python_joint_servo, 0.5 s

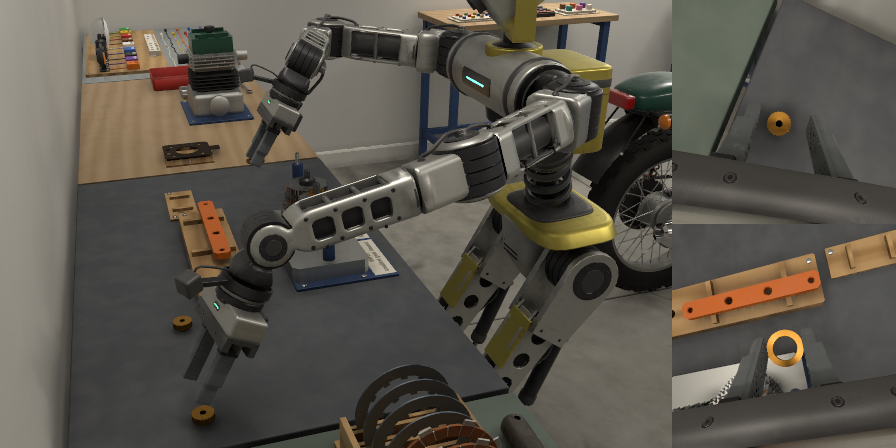R joints 94 38 -88 110 -114 83 72, 510 -120 158, 51 2 -86, 2 -100 0, 35. L joints 89 37 -109 35 -80 49 10, 683 443 63, 49 10 -87, 20 -98 0, 48. Torso joints 369. Base. Camera 710 1248 648, -23 -88 -42, -97 26 -1
right.servo_j([1.643, 0.664, -1.538, 1.912, -1.992, 1.444, 1.249])
right.gripper.move(0.035)
left.servo_j([1.561, 0.647, -1.894, 0.613, -1.396, 0.859, 0.182])
left.gripper.move(0.048)
torso.move(0.369)
base.move(0.000, 0.000, 0.000)

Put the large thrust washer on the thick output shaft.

right.servo_j([1.685, 0.460, -1.512, 2.066, -1.957, 1.616, 1.565])
right.gripper.move(0.029)
left.servo_j([1.554, 0.645, -1.893, 0.609, -1.395, 0.853, 0.180])
torso.move(0.373)
